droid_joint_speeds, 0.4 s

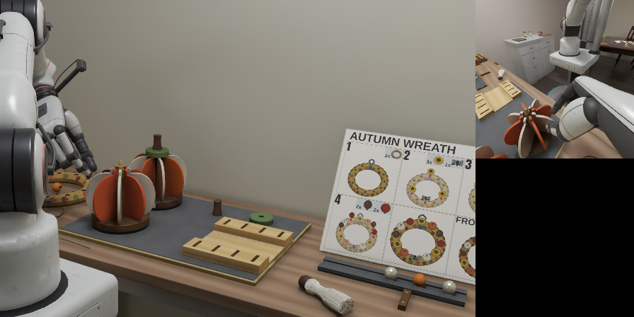R joints -42 54 60 -141 -143 86, 538 267 953, 27 -51 -82, -90 -43 -4, 7, tips 21 46 176, 22 87 178, 9 62 103, -14 57 92, -31 56 81. Torso joints 527. Base. Camera -471 -625 1365, 86 43 -27, 46 -89 5

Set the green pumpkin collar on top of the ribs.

[0.22, -0.20, -0.01, 0.21, 0.10, 0.32, 0.69, 0.002, -0.049, 0.000, 0.000, 0.050, 0.000, 0.000, 0.000, 0.005, 0.000, 0.000, 0.003, 0.002, 0.000, 0.007, 0.000, 0.000, 0.000, 0.000]
